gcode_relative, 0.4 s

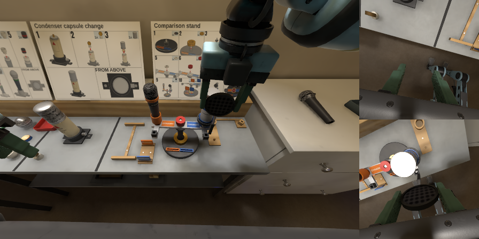R 433 -88 274, -1 0 -100, -13 -99 0, 67. L 334 374 210, 0 1 -100, 5 -100 -1, 52. Base. Head 1 49. Camera 219 2 462, 66 1 -75, 2 -100 0

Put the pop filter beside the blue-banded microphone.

T1 G91 G1 X2.7 Y7.3 Z-7.4 A-0.2 B-0.1 C4.1 S57.1
